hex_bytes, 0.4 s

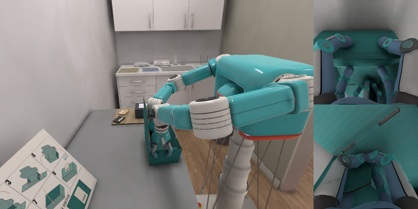R -25 555 786, -6 100 0, 28 1 -96, 1, tips 0 -7 123, 8 0 122, 0 7 123, -7 0 123. L 9 512 631, -3 100 8, -58 5 -81, 62, tips 0 36 122, 36 0 122, 0 -40 121, -38 0 121. Base. Camera 1374, -1 40 92, 100 1 0

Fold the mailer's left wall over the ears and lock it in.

800800800800800800FFF8008008008008008008008008008008008007E07C37A389C7687FFA1880091986F9908008CA8006578A966C8008A2800800800
